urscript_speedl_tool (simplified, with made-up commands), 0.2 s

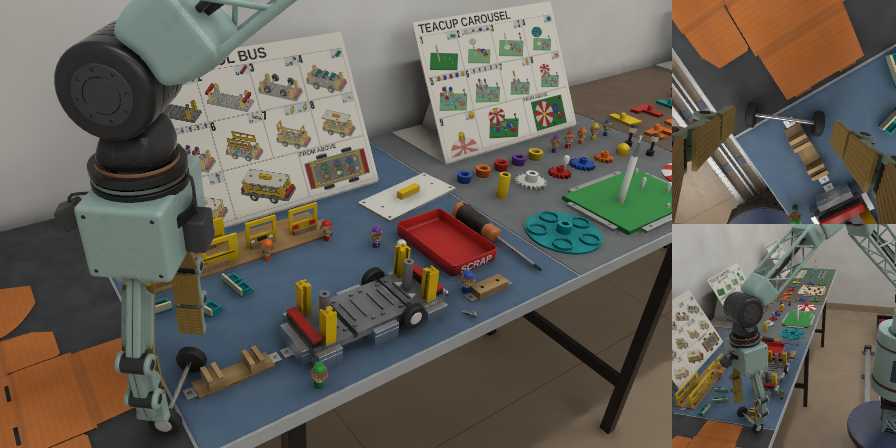R -180 512 502, 0 100 0, 11 0 99, 124. Base. Camera 579, 1 54 84, 100 -2 0

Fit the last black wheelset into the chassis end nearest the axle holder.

speedl(in_tool([0.003, 0.004, 0.055, 0.00, 0.00, 0.00]), a=5)
rq_move(75)
set_base([0.000, 0.000, 0.00])
